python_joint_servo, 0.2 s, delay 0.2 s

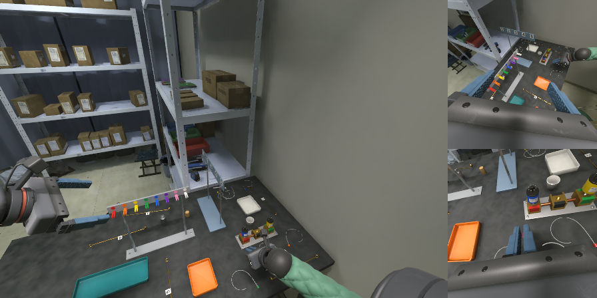R joints -27 39 -3 130 8 -52 -145, 525 -382 89, 74 0 -68, -2 -100 -1, 7. L joints 47 48 -37 139 -109 68 -8, 595 71 522, 38 -72 -58, -92 -26 -29, 110. Torso joints 853. Camera 138 -44 859, 77 -42 -48, -48 -88 0
right.servo_j([-0.480, 0.679, -0.054, 2.265, 0.133, -0.901, -2.530])
right.gripper.move(0.007)
left.servo_j([0.822, 0.830, -0.651, 2.418, -1.902, 1.193, -0.140])
left.gripper.move(0.110)
torso.move(0.853)

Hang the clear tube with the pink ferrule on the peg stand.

right.servo_j([-0.345, 0.494, -0.140, 2.294, 0.057, -1.004, -2.469])
right.gripper.move(0.006)
